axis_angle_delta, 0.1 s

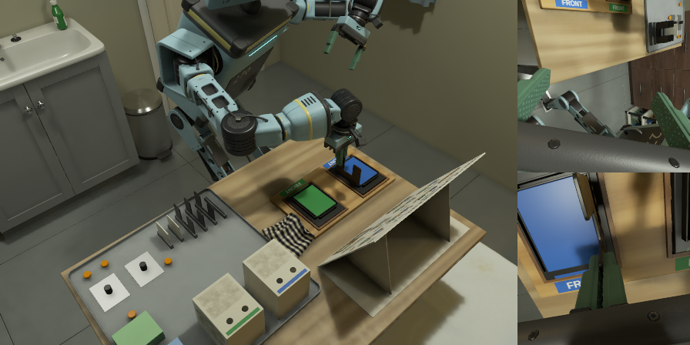R 562 -156 81, 2 -1 -100, -27 -96 0, 2. L 411 100 265, 0 -74 -68, -51 -58 63, 110. Base. Camera 971 -1123 1029, -43 57 -69, 82 57 -4

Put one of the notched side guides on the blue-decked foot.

right position: 0.1 -0.1 -0.4; rotation: 0.39 0.92 0.00 0.9; gripper: 0.0
left position: 0.0 0.0 0.0
base: 0.0 0.0 0.0
